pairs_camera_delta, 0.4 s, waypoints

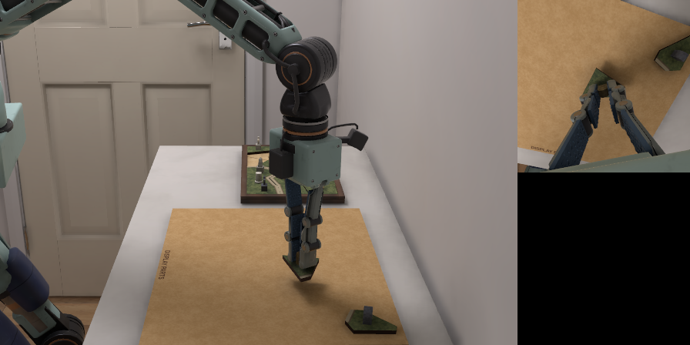R 65 116 1042, 0 93 36, 55 30 -78, 15. Base. Camera 553, 1 -93 -36

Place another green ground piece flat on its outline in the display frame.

position x=-18 y=-69 z=+121 rotation rx=+0.2 ry=+3.8 rz=+1.8 grip=-5 | base forward=+0 left=+0 turn_left=+0.0
